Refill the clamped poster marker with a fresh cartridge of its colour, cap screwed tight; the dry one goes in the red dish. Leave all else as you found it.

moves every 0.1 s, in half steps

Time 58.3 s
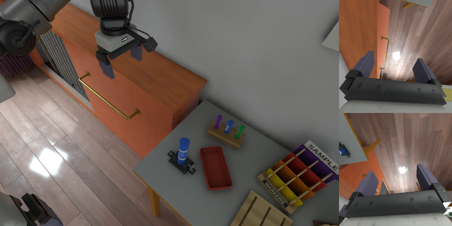C552 R451583255500600500435500424094e374550231 L470593365500600500435500424094e451547445

hold
B501500502
B504500507
B507500514
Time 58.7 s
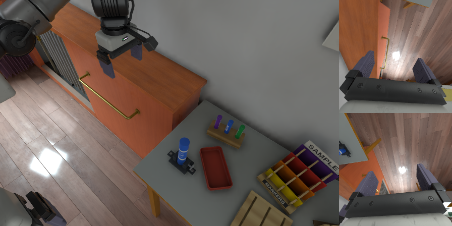C552 R453583256500600500436500423094e376550230 L470593366500600500436500423094e451547445

B511500522
B515499529
B519499535
B523499541
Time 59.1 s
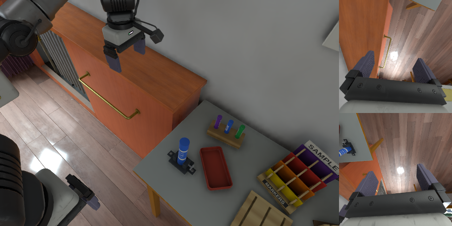C552 R467583262500600500444500417094e390550230 L473593374500600500444500417094e447547450

B527497548
B530495554
B534494559
B537492564
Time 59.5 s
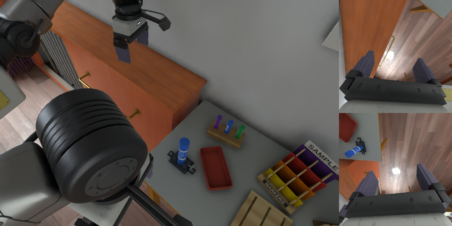C552 R489583273500600500459500409094e417550229 L476593385500600500459500409094e438547456

B540489568
B543486572
B546482576
B547479579
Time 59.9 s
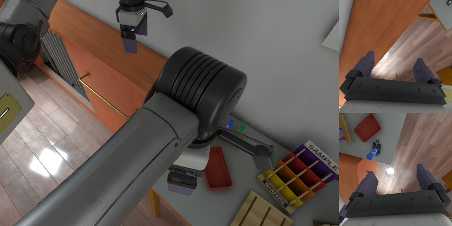C552 R514583291500600500480500402094e453550232 L477593396500600500480500402094e424547457

B547475580
B546471582
B545469583
B544466583
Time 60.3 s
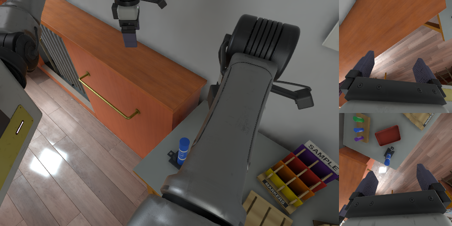C552 R534583310500600500505500400094e490550239 L472593404500600500505500400094e406547450

B541463583
B537461582
B534460581
B530460578
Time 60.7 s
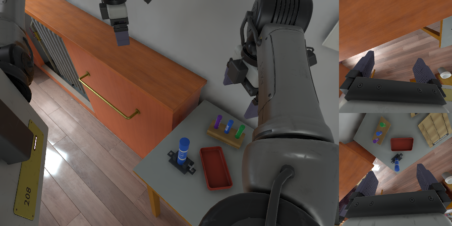C552 R545583330500600500530500405094e521550250 L462593405500600500530500405094e387547434

B526460575
B523461572
B519463569
B515465565
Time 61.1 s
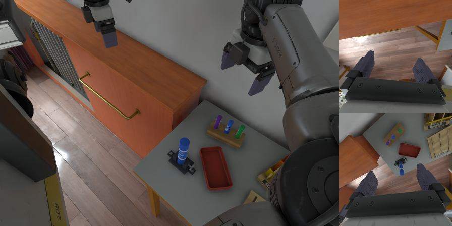C552 R548583345500600500550500413094e542550263 L450593400500600500550500413094e370547412

B511468560
B509471554
B507475548
B505478542
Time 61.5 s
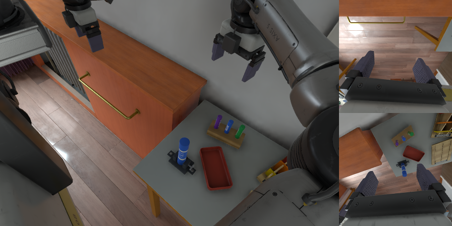C552 R544583356500600500563500422094e552550274 L439593394500600500563500422094e358547392

B504482535
B502486529
B501489522
B501492515
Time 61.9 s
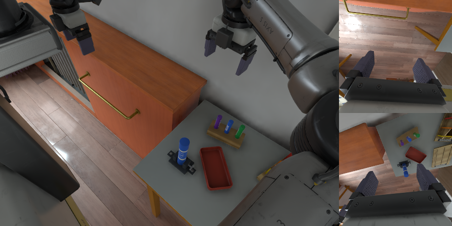C552 R540583360500600500569500428094e556550281 L432593390500600500569500428094e352547380

B500496508
hold
hold
hold
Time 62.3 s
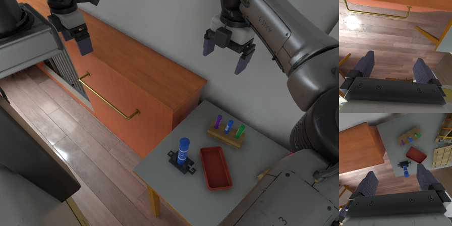C552 R540583361500600500570500428094e557550282 L431593390500600500570500428094e351547378

hold
hold
hold
hold
hold
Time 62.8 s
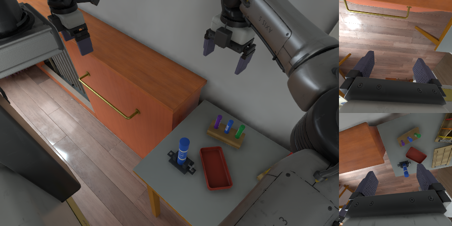C552 R540583361500600500570500428094e557550282 L432593390500600500570500428094e351547378

L498502500500502500500
L496504502498506498500
L496506502498510496500e490514498
L494508502498514494500
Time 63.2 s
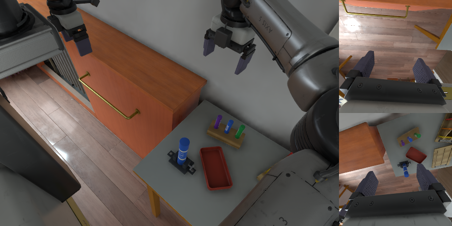C552 R540583361500600500570500428094e557550282 L431594390502600499566498425094e350549378

L492512502496520494500e486526499
L492516502496524492500e486528499
L494518502496528490500e486536501
L498522500495534488500e486546503
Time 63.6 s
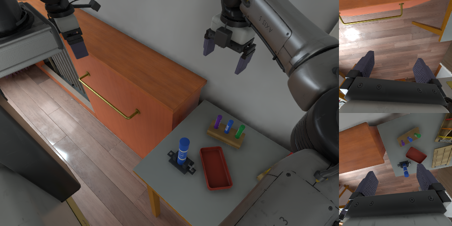C552 R540583361500600500570500428094e557550282 L429597390508600494549491413094e346556378

L500526498493538486500e488554505
L504526496495542484500e492560506
L512528495497548484500
L520532491497554482500e505564514
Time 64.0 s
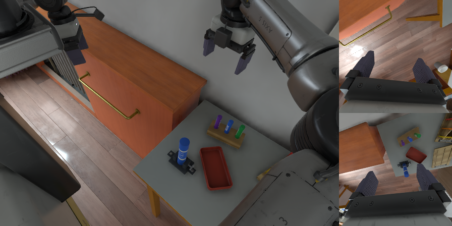C552 R540583361500600500570500428094e557550282 L431603389516598486515484403094e344569380

L526532489497560478500
L533530484499564476500e519572521
L543530480503568476500e533576526
L555528475507574474500e541568528
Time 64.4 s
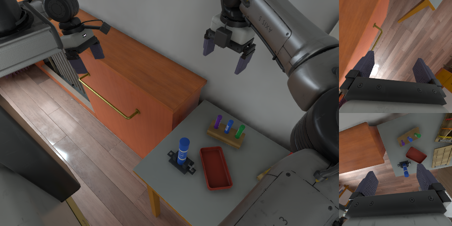C552 R540583361500600500570500428094e557550282 L440610386524594476463486408094e348584384

L561522471509578472500e549560530
L565518467509580472500e558552531
L568512463513584471500e570544535
L572508457515586471500e580532536
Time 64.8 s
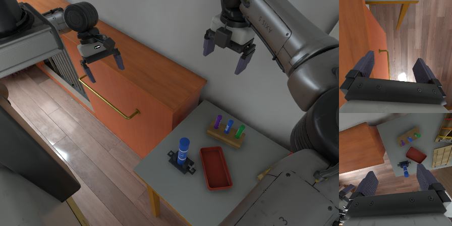C552 R540583361500600500570500428094e557550282 L454614378526591467415506447094e362596391

L574504453517588471500e582526534
L572498451519588471500e590512532
L570496449521588473500e593502530
L564494447523588475500e593490528
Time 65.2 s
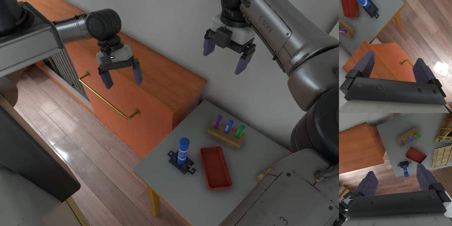C552 R540583361500600500570500428094e557550282 L470613366521591464405528514094e382599398

L558492447523588477500e591478524
L554490447525586479500e591470520
L548490450525582483500e591462514
L540492454525578487500e581456510
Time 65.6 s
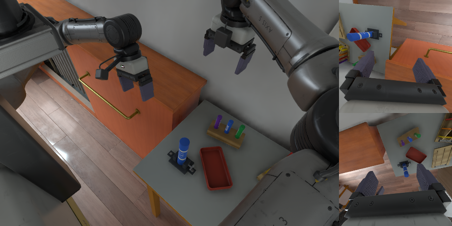C552 R540583361500600500570500428094e557550282 L481611355513595471438531572094e402593402

L534492458524574489500e576454504
L528494463522570491500e570448499
L524496467522564495500e564450497
Re500500500 L521496473522558497500e558452493
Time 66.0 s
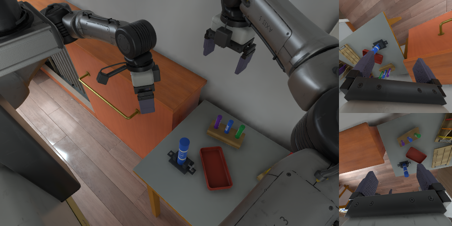C552 R540583361500600500570500428094e557550282 L487611347505598483485518597094e418582403

L517498477520554499500e548454494
L513496481518546499500e540454492
L509498486516538501500e536462490
L508498490512532501500e528468491
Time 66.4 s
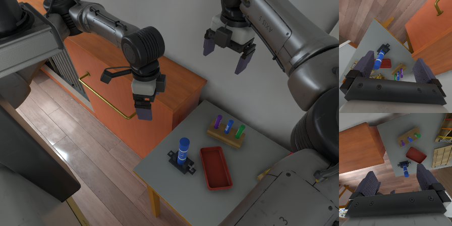C552 R540583361500600500570500428094e557550282 L489610343501600495518505598094e427572401

L506500494510526502500e522474491
L504498496508520502500
L502498498504512502500
Le502488498
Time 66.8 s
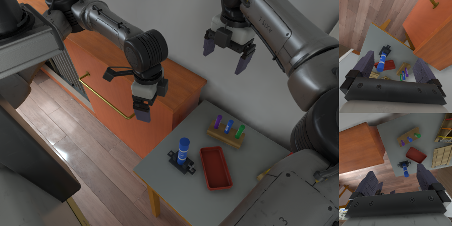C552 R540583361500600500570500428094e557550282 L490610343500600500531500595094e431569399

hold
L500500500
hold
hold
R499504488500504506500
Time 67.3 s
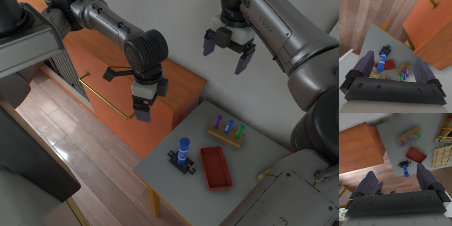C552 R540583361500600500570500428094e557550282 L490610343500600499530501595094e431567399

R499512474499510516500
R498522452497520528500
R497530436496528538500
R498532424496532546500
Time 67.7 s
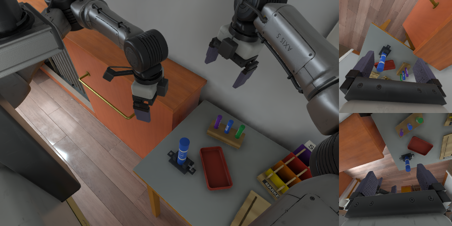C552 R539587351481598500558511419094e565556272 L490610343500600499530501595094e431567399

R498534420496534550500
R498534420496536550500
R496534420496536550500 L502502498
R498532420496536552500 L508504492502502500500
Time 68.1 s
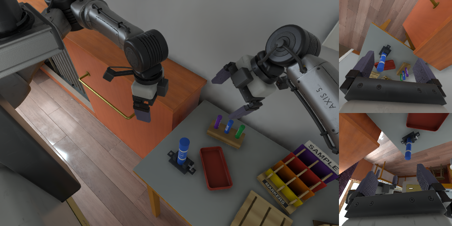C552 R539595334448585508528526407094e577570251 L490610342500600499530501595094e431567399

R500530420494534552500e529562383 L519508483
R500530420494534550500e519554381 L537512470500504500500
R500530422496536550500 L552518460500506500460
R502532422496536550500 L564524449500506500460
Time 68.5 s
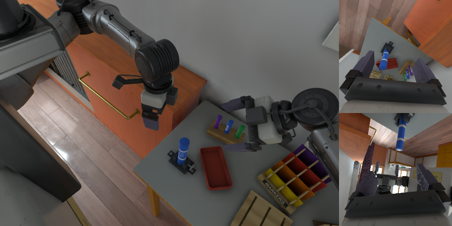C552 R539602317423560524491527404094e581583225 L498613336500600500533500594094e441569396

R504528424496534550500 L568524445500506500460
R504530424496534550500 L566524447500506500500
R505530426496534550500 L558520453500506498460
R507530428496532546500 L542516466500506498500
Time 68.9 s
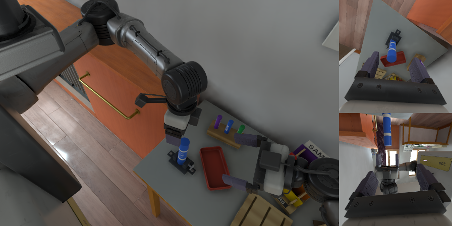C552 R540608300415530544458515410094e577592198 L512617325500600500538500593070e458572387

R507526434498530542500 L525510481
R506518452497522532500 L512504491
R503512470499514520500
R501506488500506510500
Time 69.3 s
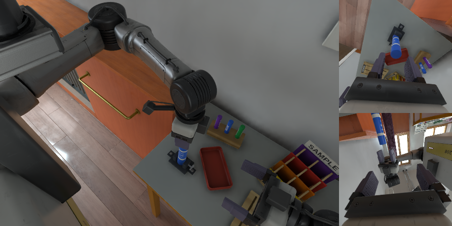C552 R541612289420510559441501419094e570593182 L515619322500600500539500592048e462573384

hold
hold
hold
hold
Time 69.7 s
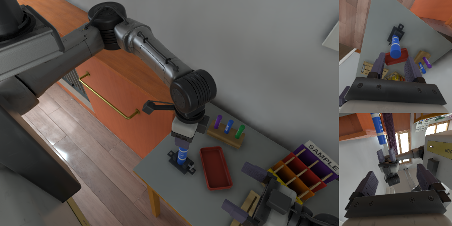C552 R541613288420509559441500420094e569593181 L515619322500600500539500592048e462573384

L500506500500506500500
L500516500500514500500
L500530500500524500500e502512500
L498540500500532500500
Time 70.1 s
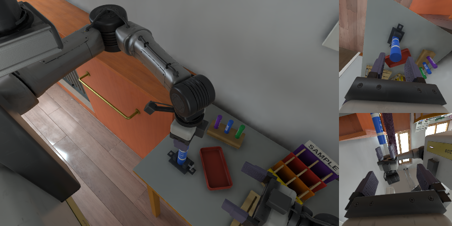C552 R541612288420509559441500420094e569593181 L515623322500600500551500586048e462575384

L500542500502534500500
L500542500502534500500
L500530500500526500500
L498520502500516500500
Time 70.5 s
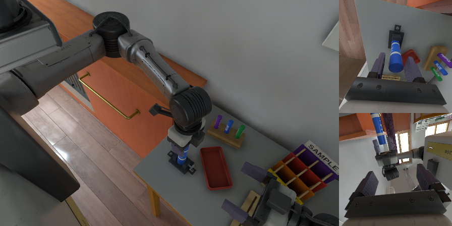C552 R541613288420509559441500420094e569592181 L515631322500600501569499573048e462579384

L500510502500508500500
L500504500
hold
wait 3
L500498500500500500473
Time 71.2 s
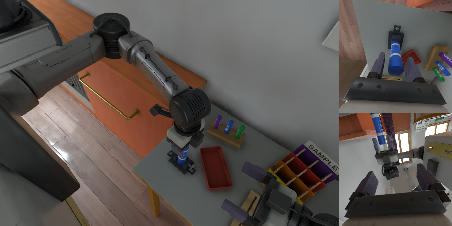C552 R541613288420509559441500420094e569592181 L515632322500600501570499571048e462580384

hold
hold
hold
hold
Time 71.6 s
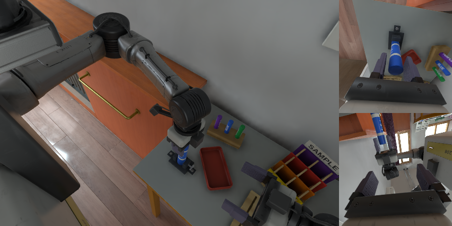C552 R541613288420509559441500420094e569592181 L515632322500600501570499571037e462580384

hold
hold
hold
L500500500500496500500
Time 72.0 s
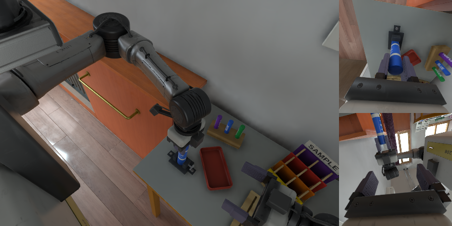C552 R541613288420509559441500420094e569592181 L515632322500600501570499571029e462580384

L500500500500472500500
L500500500500442500500
L500500500500414500500
L500500500500396498500e498502502
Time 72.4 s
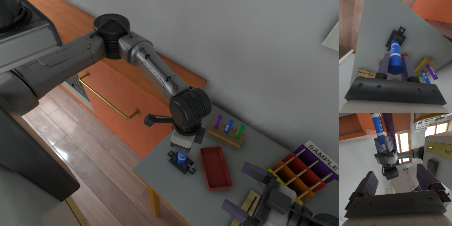C552 R541613288420509559441500420094e569592181 L515632322500600501528499596029e462581384

L500500500498390498500
L500500500498390498500
L500500500500390500500e500502500
L500500500500390500500
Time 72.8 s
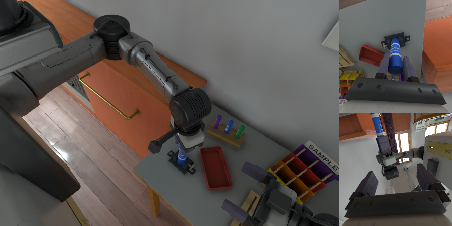C552 R541612288420509559441500420094e569593181 L515632322500600501448499585029e462582384

L500500500500390498500
L500500500500390498500e498502502
L500500500500390498500
L498500502500390498500
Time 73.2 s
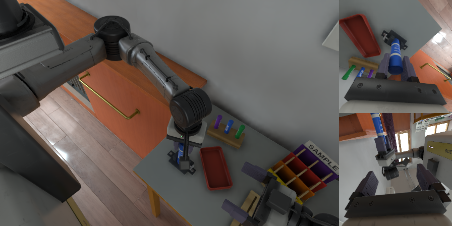C552 R541613288420509559441500420094e569593181 L515632322500600501402500519029e462582384

L498500502500388498500e496504502
L498500502500390498500
L498500500500390498500e498502502
L498500500500390498500
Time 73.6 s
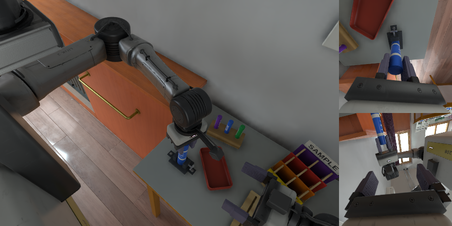C552 R541613288420509559441500420094e569593181 L515632322500600500420500440029e462583384

L498500502500390498500
L498500500500390498500
L498500500500390498500e498498502
Re500496498 L498500500500390498500
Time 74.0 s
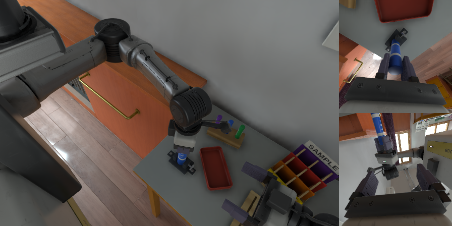C552 R541613289420509559441500420094e569594181 L515632322500600500490500400029e462584384

L498500500500390498500
L498500500500390500500
L498500500500390500500
L498500500500390498500
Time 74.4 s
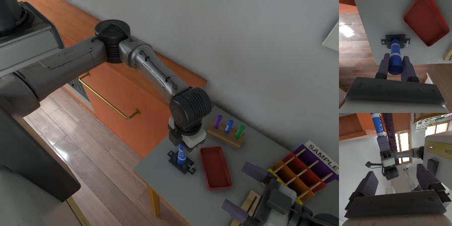C552 R541613288420509559441500420094e569593181 L515632322500600500567500426029e462585384

L498500500500390500500
L498500500500390500500
L498500500500390498500
L498500500500392498500
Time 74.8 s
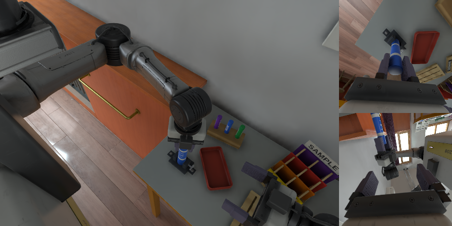C552 R541612288420509559441500420094e569593181 L515632322500600501600500500029e462587384

L498500500500406498500e500502500
L498500500500426498510
L498500500500458498508
hold
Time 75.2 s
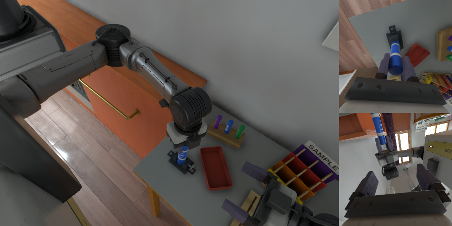C552 R541612288420509559441500420094e569593181 L515632322500600500590500543029e462588384

hold
hold
hold
L502502500500504500500
